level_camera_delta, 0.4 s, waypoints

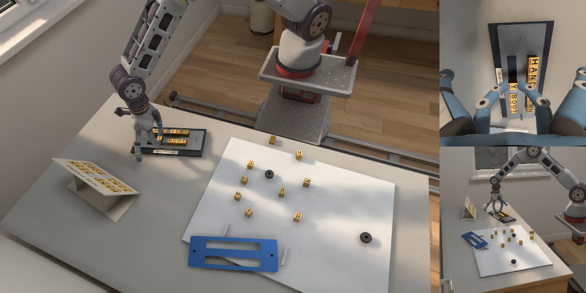R -289 702 548, -2 100 4, 13 -3 99, 126, tips 18 -98 131, 18 104 128, -18 15 150, -18 -15 149. Camera 758, -7 82 57, 100 8 0

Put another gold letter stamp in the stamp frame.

R503509500i500500501m500490497r500511497
